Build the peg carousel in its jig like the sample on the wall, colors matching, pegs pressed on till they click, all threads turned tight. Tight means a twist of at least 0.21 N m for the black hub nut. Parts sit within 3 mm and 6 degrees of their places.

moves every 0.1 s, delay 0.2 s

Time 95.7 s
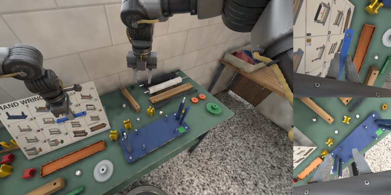C548 R495584352500600500600500493046e545504314 L411619328500600500541500409013e365530295 E500547

B500500582
B500500582
B500500582
B500500580
B500500578
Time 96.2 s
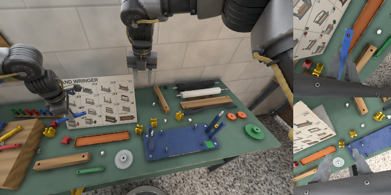C548 R495584352500600500600500493046e548504312 L411619328500600500541500409013e367530299 E500547

B500500574
B500500570
B500500566
B500500559
B500500554
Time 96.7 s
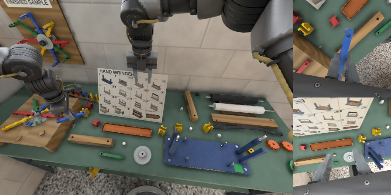C548 R495584352500600500600500493046e546504314 L411619328500600500541500409013e365530295 E500547

B500500548
L501499500 B500500540
R502500500 B500500532
B500500525
L502500501 B500500518
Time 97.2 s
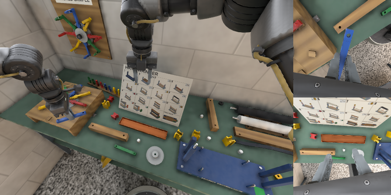C548 R496584352500600500600500493046e546504314 L411619328500600500541500409013e365530295 E500547

R502500500 L502500501 B500500510
hold
hold
hold
hold
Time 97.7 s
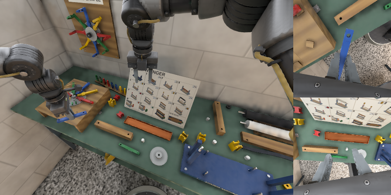C548 R496584352500600500600500493046e546504314 L411619329500600500541500409013e365530295 E500547

hold
hold
R507499501500504500500 L495499504500497500500e501495499
R516498502500510500500e514495500 L488498510500493500500e500491497
R531498504500518500500e527493500 L478498520500487500500e498495496
R544498506500526500500e539496502 L469498528500482500500e497501497
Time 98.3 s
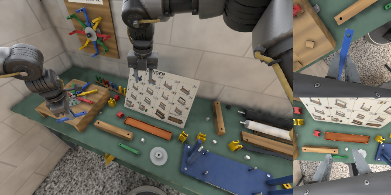C548 R498584352500600500599500489046e549503314 L410619330500600500544500410013e365528295 E500547

R554499508499532501500e547498502 L461498534500478500500e497503500
R558500508498534501500e549497499 L457499538501475501500e502504504
R559500507496536503500e552501498 L455500539501474501500e506505509
R558500506494536505500 L455501538500474501500e511505514
R558500507493536508500 L460502535500476501500
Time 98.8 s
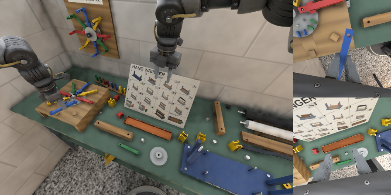C548 R523583356498600499580501440046e574501314 L391618347501600499574499433013e365530295 E500547

R557500508493536510500 L467505530501480501500
R557503508494536512500 L477515521501487501500
R556507508496536512500 L487526512500492501500
R555517509498535512500 L494535505
R554527510500534512500 L499538501
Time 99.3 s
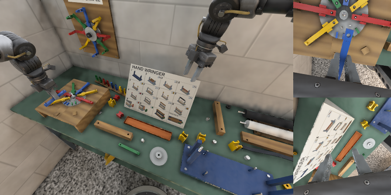C548 R551584359480598494530501405046e600509311 L374621361501600500592499461013e371534302 E500547

R552535510501533510500 L500530500501500500500
R552539511502532508500 L500519499
R551540510502531506500 L500508499
R553541510502532504500
R553540510502532502500
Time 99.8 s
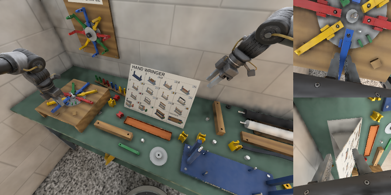C548 R582601365462591516463500407046e634533295 L372638362500600500593500464013e372544305 E500547

R554540510501531500500e517523482
R555541510500532499500e513519485
R555542510500532499500
R554541509501531500500
R554540509501531500500
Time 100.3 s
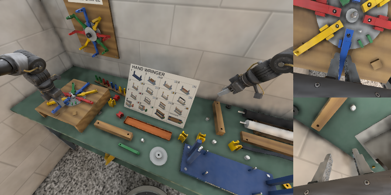C548 R609620370473590535420500440046e642544288 L372637363500600500593500464013e372544306 E500547

R552540508500530499500
R546537507500526499500
R532527505501519499500
R518516504501511499500e496507505
R508507502500505500500
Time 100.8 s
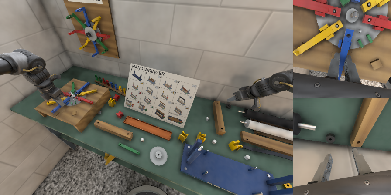C548 R639643374497590544400500494046e643557287 L372637362500600500593500464013e372544305 E500547

hold
R499500500
hold
hold
hold
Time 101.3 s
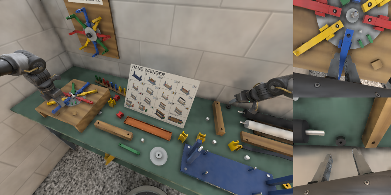C548 R642647375501590544400500501046e642558288 L372638362500600500593500464013e372544306 E500547

R499500500
R498500500
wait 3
L500501500
hold
L500503500
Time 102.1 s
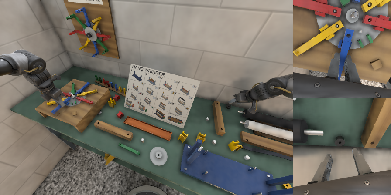C548 R641647375501590544400500501046e642558288 L372638362500600500593500464013e372545306 E500547

L500504500
L500505500
L500505500
L500506500
L500506500
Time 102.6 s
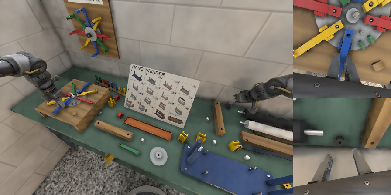C548 R641647375501590544400500501046e642558288 L372640363500600500593500464013e373546306 E500547

L500505500
L500503500
L500500500
hold
hold
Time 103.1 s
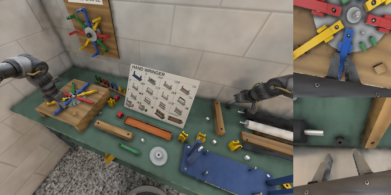C548 R641647375501590544400500501046e642558288 L372642363500600500593500464013e373547307 E500547

hold
hold
hold
L500500500500500500511
hold
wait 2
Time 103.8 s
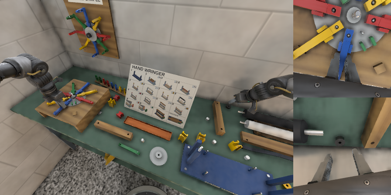C548 R641647375501590544400500501046e642558288 L372642363500600500593500464015e373547306 E500547

L500498500
L500493500
L500487499
L503485497500502500500
L509487494500505500500
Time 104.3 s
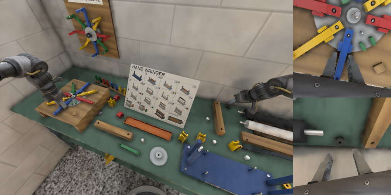C548 R642647375501590544400500501046e642558288 L372640363500600500593500464024e372545306 E500547

L521492489500510500500
L533497482500515500500
L544499476500520500500
L550500473500523500500e498493497
L553500471499524500500e502492501
